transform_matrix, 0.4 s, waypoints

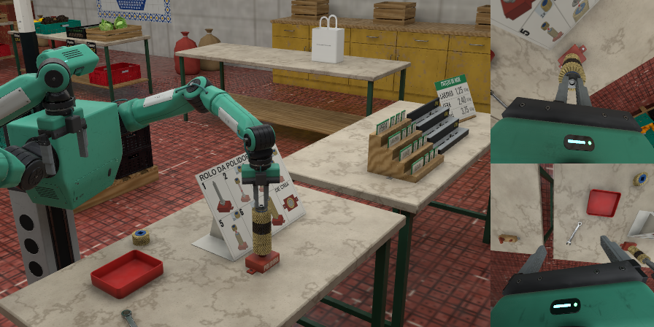R 407 -411 463, 0 0 -100, 0 100 0, 110. L 745 2 213, 0 1 -100, 92 38 0, 16. Base. Camera 1284 -1366 919, -37 86 -36, 92 38 -3
right matrix: -1.000 -0.001 -0.002 0.407 -0.001 1.000 0.001 -0.411 0.002 0.001 -1.000 0.463; gripper: 0.110
left matrix: -0.385 0.923 0.001 0.745 0.923 0.385 0.005 0.002 0.004 0.003 -1.000 0.213; gripper: 0.016
base: 0.000 0.000 0.000

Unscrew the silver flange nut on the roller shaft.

right matrix: -1.000 -0.001 -0.001 0.407 -0.001 1.000 0.001 -0.411 0.001 0.001 -1.000 0.463
left matrix: -0.339 0.941 0.000 0.744 0.941 0.339 0.006 0.002 0.006 0.002 -1.000 0.213; gripper: 0.027
